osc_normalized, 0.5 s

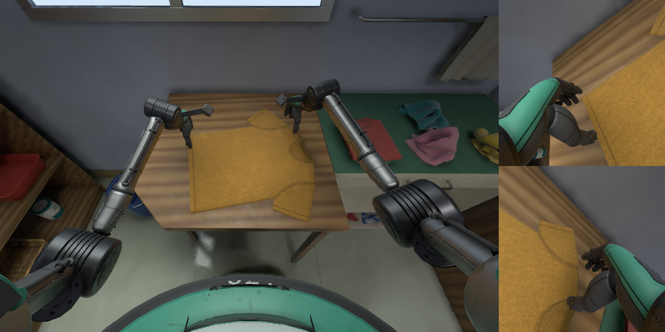R 644 -152 858, -1 0 -100, 98 18 -1, 70, tips 15 8 124, 21 101 126, 4 86 125, -12 88 122, -28 91 109. L 577 207 855, -1 0 -100, -98 -18 1, 70, tips 15 -8 124, 21 -101 126, 4 -86 125, -12 -88 122, -28 -91 109. Base. Head 0 52. Camera 100 0 1361, 57 0 -82, 0 -100 0

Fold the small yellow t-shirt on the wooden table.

[0.062, -0.007, -0.207, 0.000, 0.006, 0.047, -0.18, -0.003, -0.031, 0.003, 0.000, -0.082, -0.010, 0.000, -0.015, 0.000, 0.000, -0.040, 0.000, 0.002, -0.042, 0.003, 0.033, -0.044, -0.194, -0.001, -0.007, 0.031, -0.19, 0.000, 0.031, 0.003, 0.000, 0.079, -0.010, 0.000, 0.012, 0.000, 0.000, 0.044, 0.000, 0.001, 0.047, 0.002, 0.000, 0.000, 0.000, 0.000, 0.000]
